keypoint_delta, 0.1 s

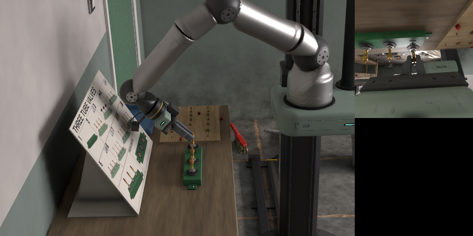R -11 814 1615, 71 70 2, -2 -1 100, 11. Base. Camera 893, -2 42 91, 100 6 0

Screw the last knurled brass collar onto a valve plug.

R500506500500500511500500489 B500500500
